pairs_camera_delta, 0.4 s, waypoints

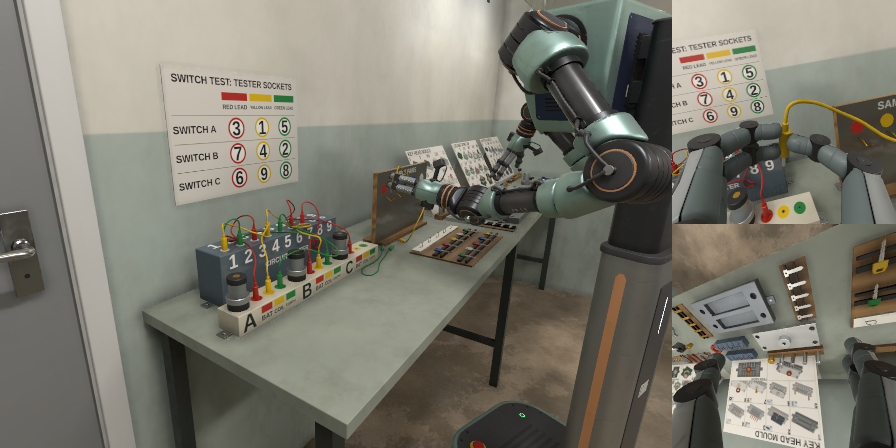R 628 -199 1421, -11 74 66, -78 35 -52, 126, tips 0 -75 146, 12 74 147, -12 74 147. L 152 -117 1031, -73 -31 61, 64 3 77, 4, tips 0 12 129, 12 -10 130, -12 -10 130. Base. Camera 420, 1 -96 -28

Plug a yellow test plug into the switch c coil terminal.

R: position x=+1 y=+0 z=+1 index index_x=+0 index_y=+0 index_z=+0 middle middle_x=+0 middle_y=+0 middle_z=+0 | L: position x=-41 y=+102 z=+32 rotation rx=+5.3 ry=-11.4 rz=-17.3 grip=-4 thumb thumb_x=+0 thumb_y=-14 thumb_z=-9 index index_x=+0 index_y=+13 index_z=-8 middle middle_x=+0 middle_y=+11 middle_z=-7 | base forward=+0 left=+0 turn_left=+0.0
